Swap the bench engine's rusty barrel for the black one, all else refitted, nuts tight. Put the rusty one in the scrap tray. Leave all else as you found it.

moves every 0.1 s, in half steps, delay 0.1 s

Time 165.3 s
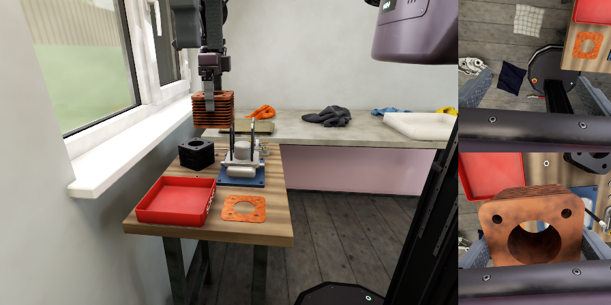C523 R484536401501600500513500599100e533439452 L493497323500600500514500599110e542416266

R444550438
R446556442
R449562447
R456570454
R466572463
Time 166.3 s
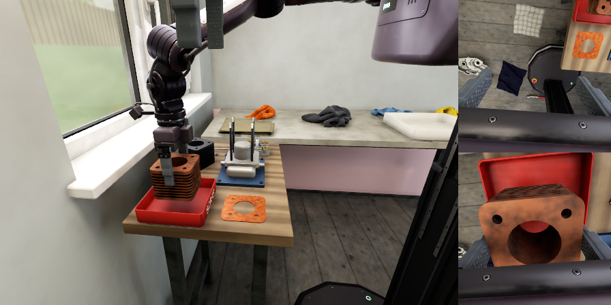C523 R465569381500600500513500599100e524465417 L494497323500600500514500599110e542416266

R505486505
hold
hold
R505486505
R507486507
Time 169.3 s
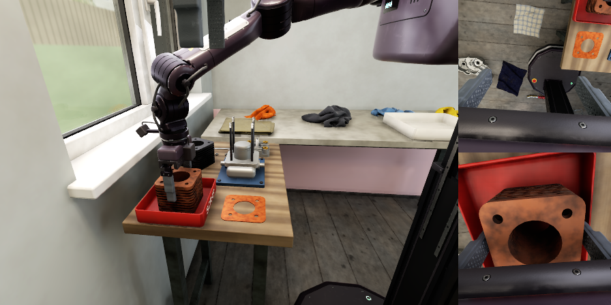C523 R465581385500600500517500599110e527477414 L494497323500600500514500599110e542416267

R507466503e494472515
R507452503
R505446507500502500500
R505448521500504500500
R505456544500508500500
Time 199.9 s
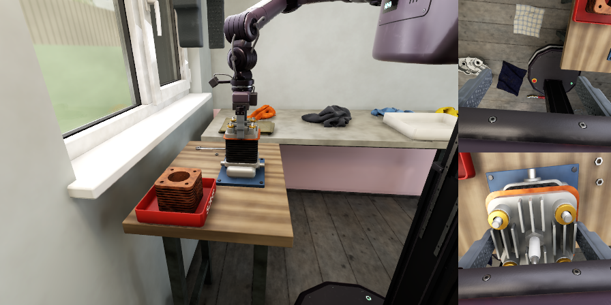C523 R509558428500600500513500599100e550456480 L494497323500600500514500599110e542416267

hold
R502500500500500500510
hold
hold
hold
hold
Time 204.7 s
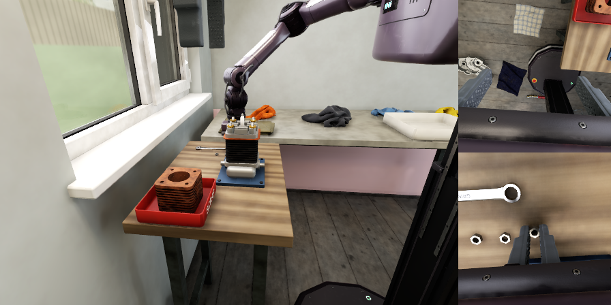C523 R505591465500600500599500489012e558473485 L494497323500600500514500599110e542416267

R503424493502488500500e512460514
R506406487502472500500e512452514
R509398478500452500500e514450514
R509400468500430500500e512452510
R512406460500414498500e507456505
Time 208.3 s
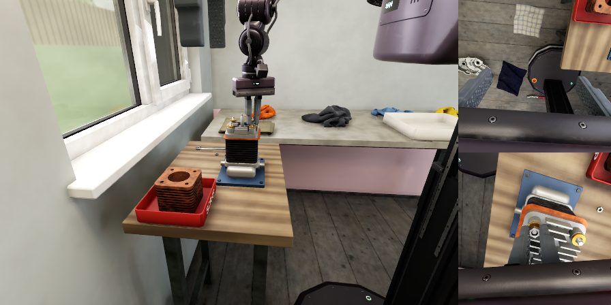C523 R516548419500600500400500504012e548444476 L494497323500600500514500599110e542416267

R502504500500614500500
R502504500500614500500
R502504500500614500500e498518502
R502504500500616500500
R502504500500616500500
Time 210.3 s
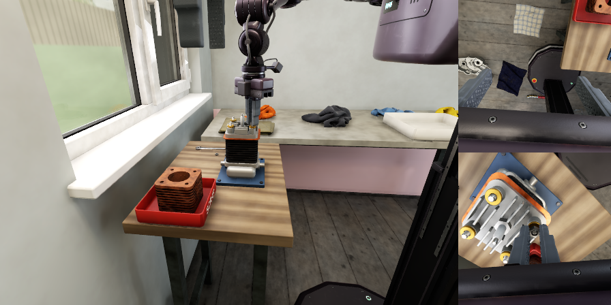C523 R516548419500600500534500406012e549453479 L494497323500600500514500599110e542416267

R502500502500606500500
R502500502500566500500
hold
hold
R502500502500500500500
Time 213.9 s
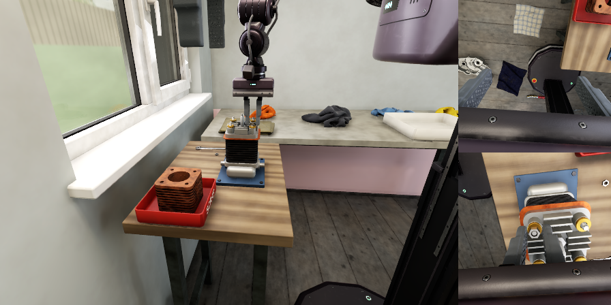C523 R516548419500600500400500493020e548440474 L494497323500600500514500599110e542416267

R502498500500434500500e497500496
hold
R502500500500496500500
R502498500
hold
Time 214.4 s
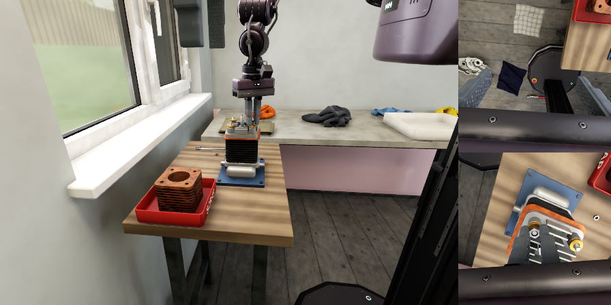C523 R516548419500600500407500464012e548440474 L494497323500600500514500599110e542416267

R502498500500508500500
R502498500500550500500
R502498500500592500500
R502498500500610500500
R502498500500614500500
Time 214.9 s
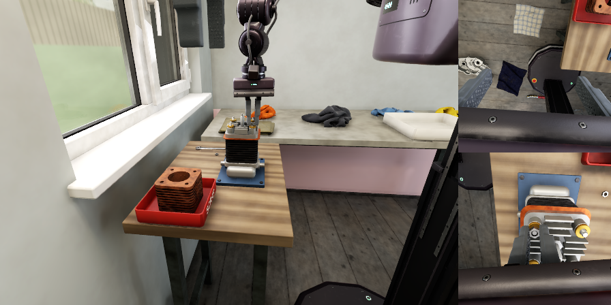C523 R516548419500600500402500521012e548444476 L494497323500600500514500599110e542416267

R502498500500614502500e501516506
R502498500500614502500
R502498500500614500500
R502498500500614500500e498516500
R502498500500614500500
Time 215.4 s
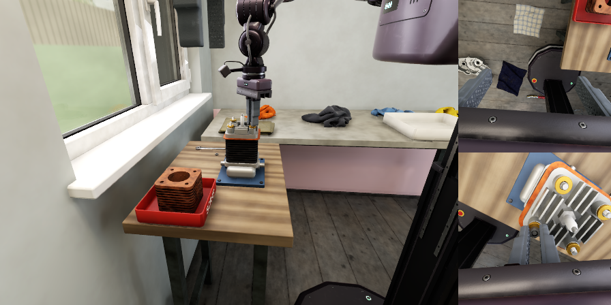C523 R516548419500600500473500596012e549449478 L494497323500600500514500599110e542416267

R502498500500616500500
R502498502500614500500e500514502
R502498502500614500500
R502498502500614500500
R502498502500614500500e500512502
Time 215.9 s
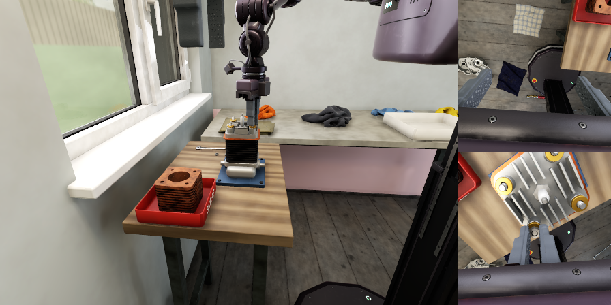C523 R516548419500600500573500568012e550453479 L494497323500600500514500599110e542416267

R502498502500614500500e495492493
R502500502500614500500
R502500502500614500500e498504498
R502500502500616500500
R502500502500616500500e498494498
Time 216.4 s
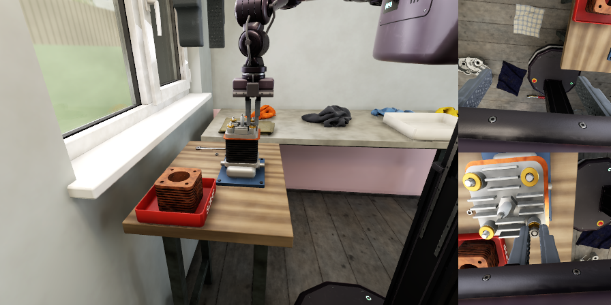C523 R516549419500600500594500466012e550454479 L494497323500600500514500599110e542416267

R502500502500614500500
R502500502500614500500e497508496
R502500502500614500500e498496498
R502500502500614500500e495490495
R502500502500606500510
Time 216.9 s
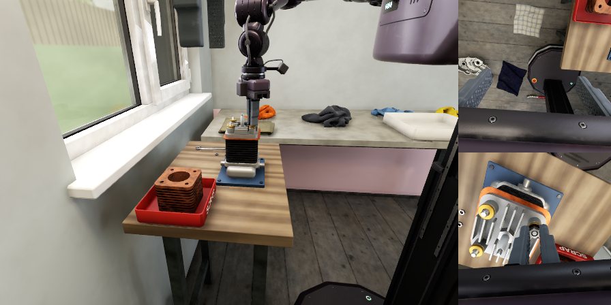C523 R516549419500600500513500401012e549453479 L494497323500600500514500599110e542416267

R502500502500566500508
hold
hold
R502498500500492500500
R502498498500452500500
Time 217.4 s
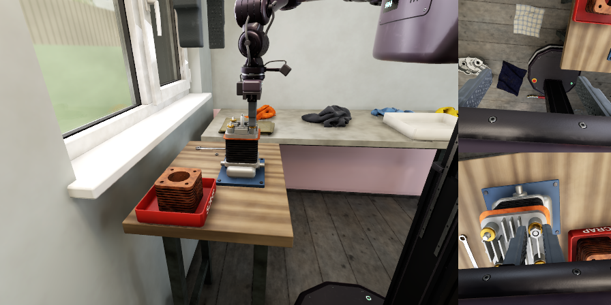C523 R516549419500600500491500400020e550454479 L494497323500600500514500599110e542416267

R504498497500408500500e495484495
R504498499500390500500
R502498500500386500500
R502498500500384500500e495482493
R502498500500386502500
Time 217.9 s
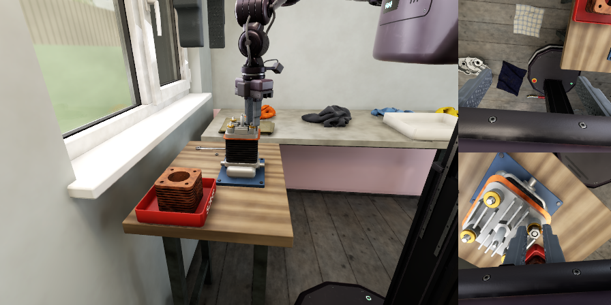C523 R516549419500600500575500434020e549450478 L494497323500600500514500599110e542416267

R502500500500386502500
R502500502500386500500e494480489
R502498500500386500500
R502498500500386500500
R502498500502386500500
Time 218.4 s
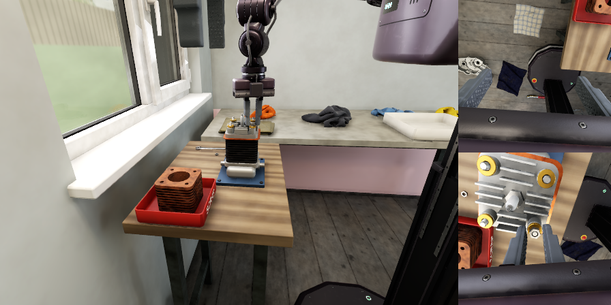C523 R516549419500600500593500536020e548445476 L494497323500600500514500599110e542416267

R502498500500386500500e494478489
R502498500500386500500
R504500501500386500500
R504500499500386500500e498500498
R502498500500386500500
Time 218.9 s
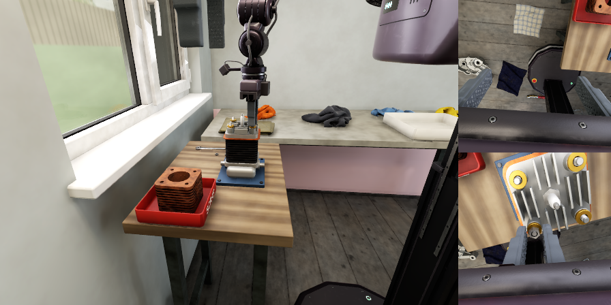C523 R516549419500600500511500599020e547441474 L494497323500600500514500599110e542416267

R502498502500386500500e498500498
R502498502500386500500e500504502
R502500500500386500500
R502500500500386500500e498500498
R502498500500384500500
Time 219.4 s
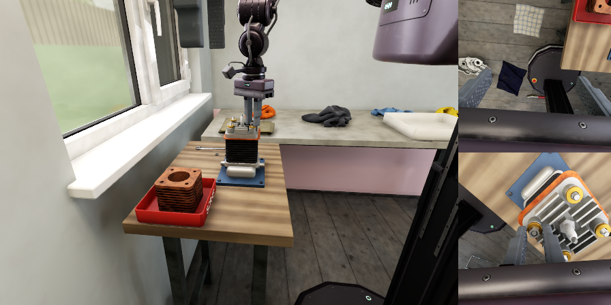C523 R516549419500600500417500556020e547441474 L494497323500600500514500599110e542416267

R502498500500384500500
R502498500500386500500e498508500
R502500500500394500480
R502500502500434500500
hold
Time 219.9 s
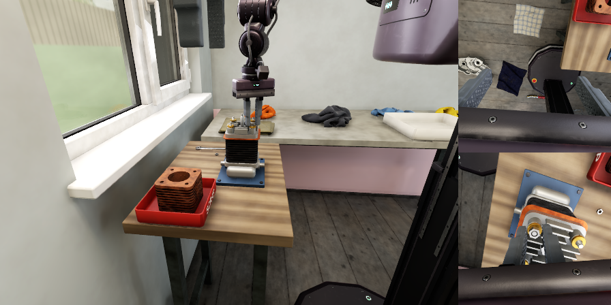C523 R516549419500600500406500466020e547440474 L494497323500600500514500599110e542416267

hold
R502498500500500500500
hold
hold
hold
R502498500500548500500
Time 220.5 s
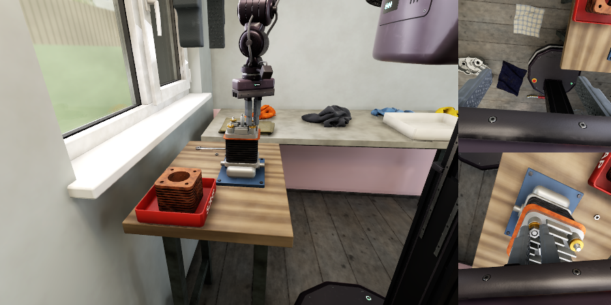C523 R516549419500600500406500465012e547440474 L494497323500600500514500599110e542416267

R502498500500596500500
R502498500498612500500
R502500500498614502500
R502500500500614500500e498516502
R502500500500614500500
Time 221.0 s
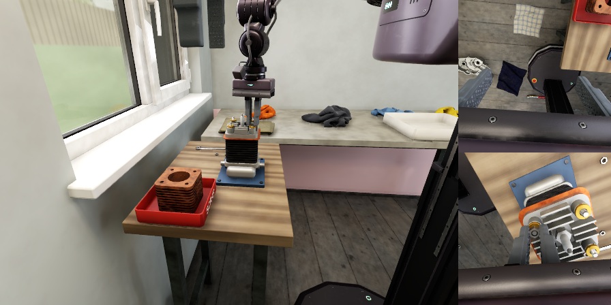C523 R516549419500600500427500569012e548446476 L494497323500600500514500599110e542416267

R502500500500614502500
R500500500500614502500
R500500500500614500500e501514506
R500500500500616500500
R500500500500616502500
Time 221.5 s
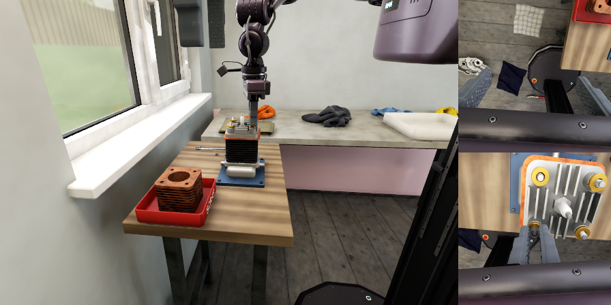C523 R516549419500600500517500599012e549451478 L494497323500600500514500599110e542416267

R500500502500614502500e503514506
R500500502500614500500
R500500502500614500500
R500500502500614500500e498494498
R500500502500614500500
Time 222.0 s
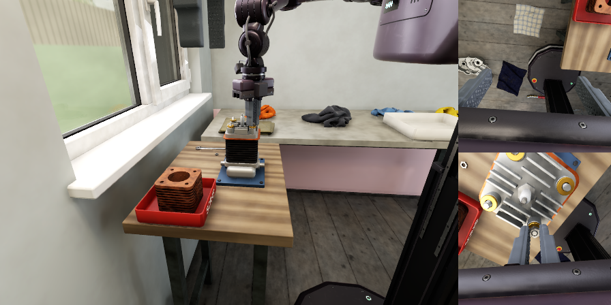C523 R516549419500600500595500531012e549453479 L494497323500600500514500599110e542416267

R502500502500616500500e497500496
R502500502500616500500
R502500502500614500500e497492496
R502500502500614500500
R502500502500614500500
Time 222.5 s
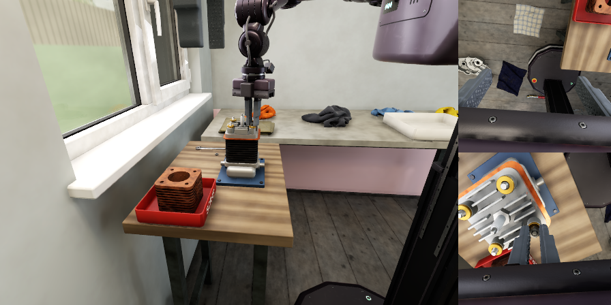C523 R516549419500600500571500429012e549453479 L494497323500600500514500599110e542416267

R502500502500614500500e498510498
R502500502500614500500
R502500502500606500510
R502500502500566500508
R502500502500522500500
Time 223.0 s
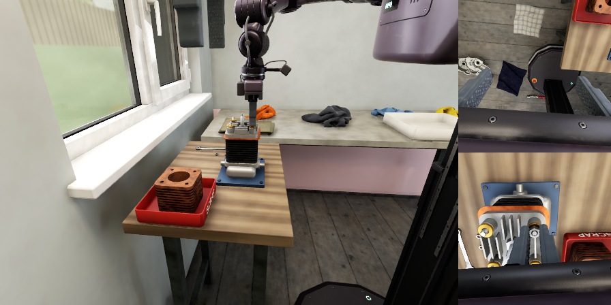C523 R516549419500600500485500401012e550457480 L494497323500600500514500599110e542416267

hold
R504498499500500500500
hold
R502498498500492500500
R502500500500450500500
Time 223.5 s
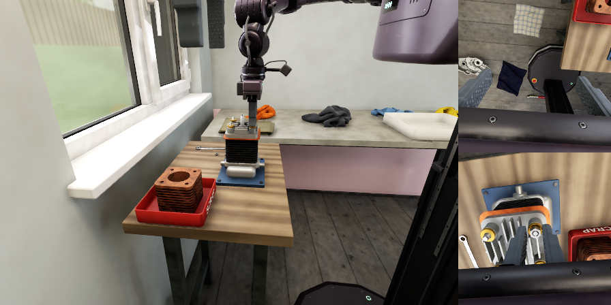C523 R516549419500600500486500401020e550457480 L494497323500600500514500599110e542416267

R502500500500408500500e492474491
R502498500500390500500e490460485
R502496500500386500500
R504498499500386500500e495482493
R502500500500384500500
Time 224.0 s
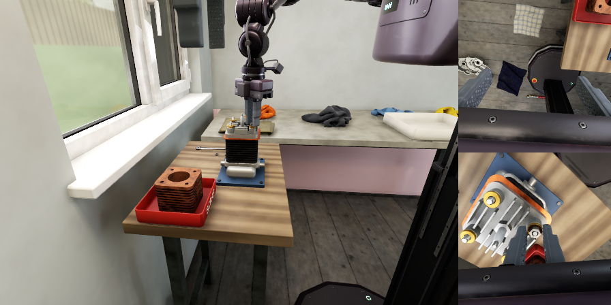C523 R516549419500600500575500434020e549450478 L494497323500600500514500599110e542416267

R502500500500384500500
R502498502500386500500
R502498500500386502500
R502500500500386502500
R502498502500386500500e497482492
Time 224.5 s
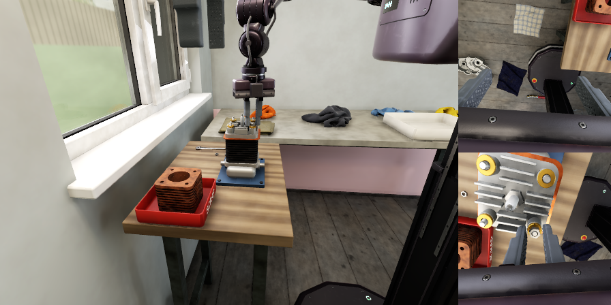C523 R516549419500600500589500546020e548447477 L494497323500600500514500599110e542416267

R502498500500386500500
R502498500500386500500
R502500500500386500500e494480489
R502498500500384500500
R504498499500384500500
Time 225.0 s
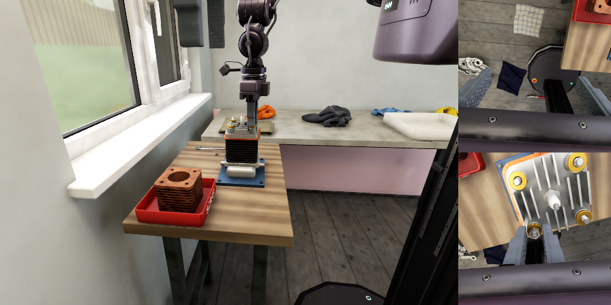C523 R516549419500600500510500599020e547441474 L494497323500600500514500599110e542416267

R502498500500386502500
R502500500500386502500e498508500
R502500502500386500500
R502500502500386500500e498506498
R502498500500386500500e498506500
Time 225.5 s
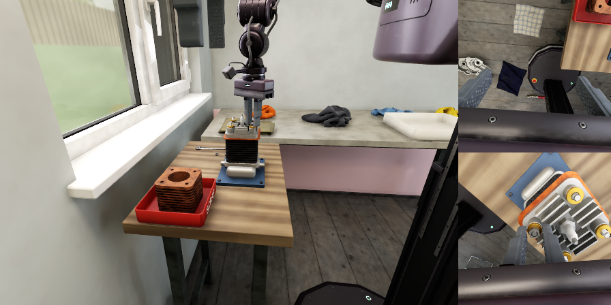C523 R516549419500600500417500555020e547441474 L494497323500600500514500599110e542416267

R504498499500386500500
R502498500500386500500e498500498
R502498500500392500480
R502500502500434500500
R502500500500478500500
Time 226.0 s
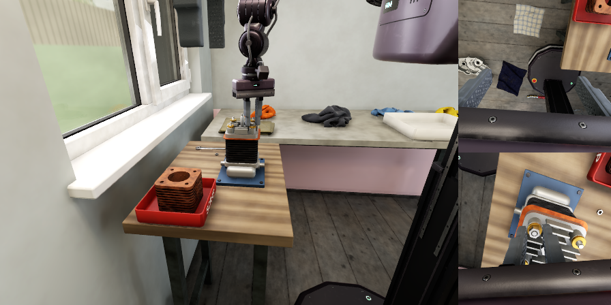C523 R516549419500600500406500466016e547440474 L494497323500600500514500599110e542416267

hold
R502498500
hold
R502498500500508502500
R502498500500548502500
R502498500500592500500
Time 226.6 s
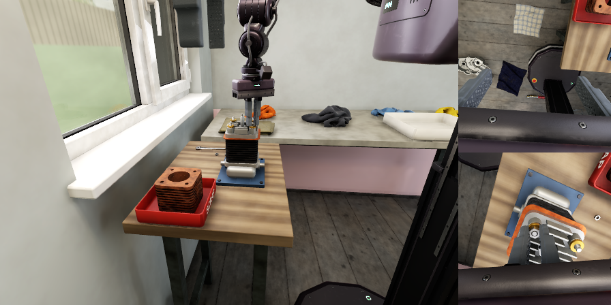C523 R516549419500600500404500472012e547441474 L494497323500600500514500599110e542416267

R502498500500610500500
R502498500500614500500
R502498500500614500500
R502498500500614500500
R502498500500614502500e501514504
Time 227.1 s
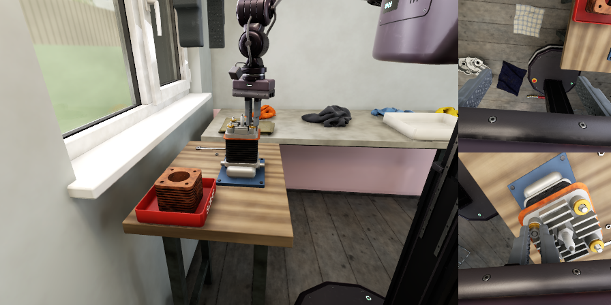C523 R516549419500600500435500576012e548448477 L494497323500600500514500599110e542416267

R502498500500614502500
R502498500500616500500
R502498500500614500500
R502498500500614500500e501512504
R502498502500614500500
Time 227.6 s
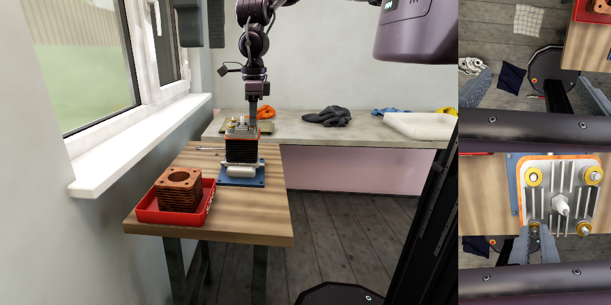C523 R516549419500600500527500596012e549452478 L494497323500600500514500599110e542416267

R502498502500614500500
R502498502500614500500e500514500
R502498502500616500500e495492493
R502498502500614500500
R502498502500614500500e497504496
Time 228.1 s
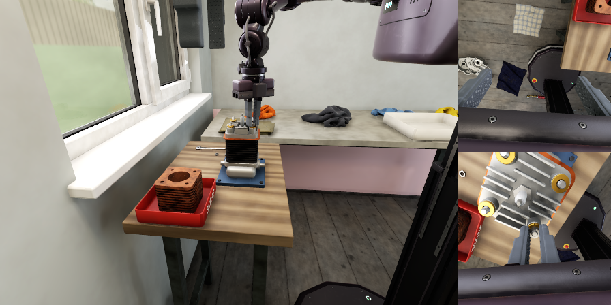C523 R516549419500600500598500520012e549454479 L494497323500600500514500599110e542416267

R502498502500614500500e497496496
R502498502500614500500e495494493
R502498502500616500500
R502498502500614500500e500510502
R502498502500614500500e498496498
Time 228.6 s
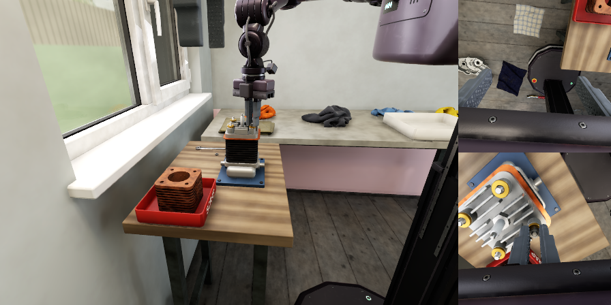C523 R516549419500600500563500422012e550455479 L494497323500600500514500599110e542416267

R502498502500614500500e495492493
R502498502500606500510
R502498502500566500508
R502498502500524500500
hold
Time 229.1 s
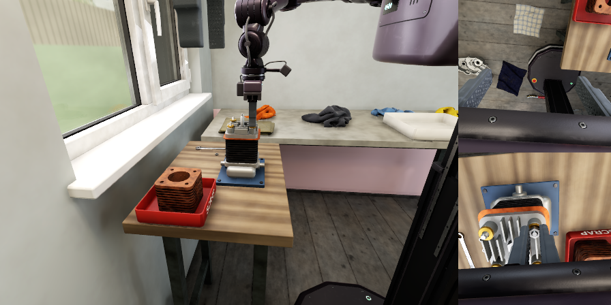C523 R516549419500600500484500401012e550455479 L494497323500600500514500599110e542416267

hold
hold
hold
hold
R502500498500450500500e495488497
R502500500500402500500
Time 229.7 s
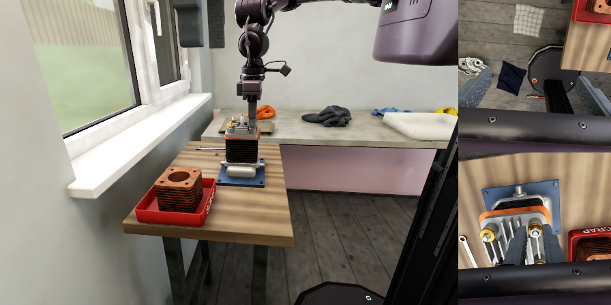C523 R516549419500600500489500401020e549454479 L494497323500600500514500599110e542416267

R504498499500388502500
R504498499500386502500e494482491
R502498502502386500500
R500498500500386500500
R502500500500386500500e495484493
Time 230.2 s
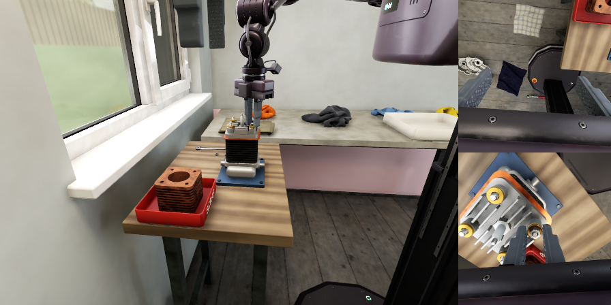C523 R516549419500600500582500443020e549450478 L494497323500600500514500599110e542416267

R502500502500386500500
R502498500500386500500
R502498500500386500500e494482491
R504498499500386500500
R502498500500386502500
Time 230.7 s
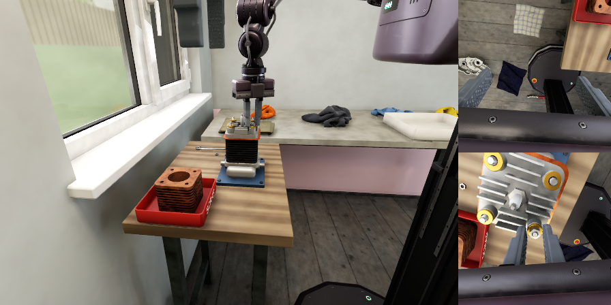C523 R516549419500600500589500546020e548445476 L494497323500600500514500599110e542416267

R502500500500386502500e494478487
R502498500500384500500
R502498500500384500500e497498496
R502500500500386500500
R502500502500386500500
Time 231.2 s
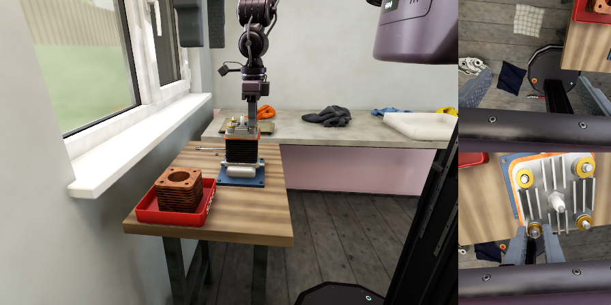C523 R516549419500600500499500600020e547441474 L494497323500600500514500599110e542416267

R502498500500386500500e498504500
R504498499500386500500
R502498502500386500500e498506498
R502498500500386502500
R502500500500386500500
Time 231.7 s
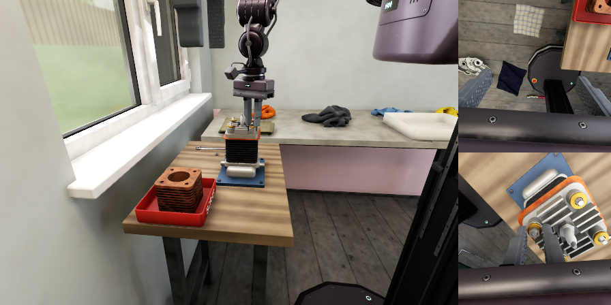C523 R516549419500600500411500546020e547441474 L494497323500600500514500599110e542416267

R502498500500386500500e498506500
R502498500500394500480
R502500502500434500500
R502500502500476500500
hold
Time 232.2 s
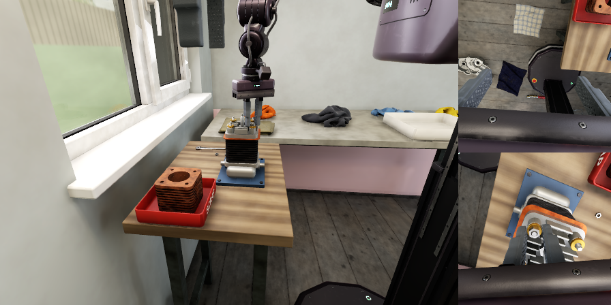C523 R516549419500600500407500464020e547441474 L494497323500600500514500599110e542416267

hold
hold
R502498500500508500500
R502498500500546500500
R502498500500586500500
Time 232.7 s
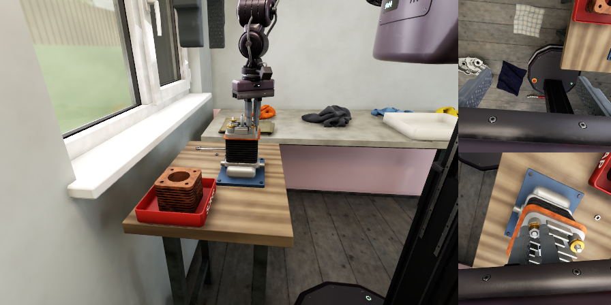C523 R516549419500600500404500471012e547442475 L494497323500600500514500599110e542416267

R502498500500602502500
R502498500500604502500
R502498500500606500500
R502498500500606500500e501512504
R500498500500606502500
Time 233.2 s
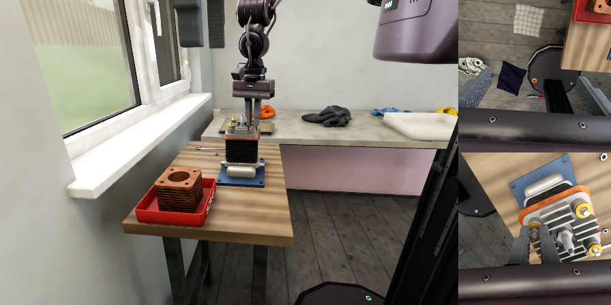C523 R516549419500600500422500563012e548447477 L494497323500600500514500599110e542416267

R500498500500606502500
R500498500500606502500
R500498500500606502500e501514504
R500498500500606502500
R500498500500606502500
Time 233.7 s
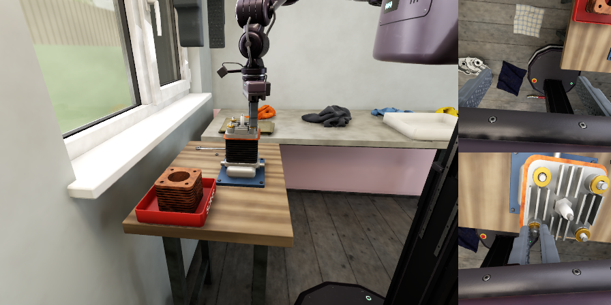C523 R516549419500600500512500599012e549452478 L494497323500600500514500599110e542416267

R500498502500606502500e500512500
R500498502500606502500
R500498502500606502500
R500498502500606502500e498494498
R500498502500606502500e495484495
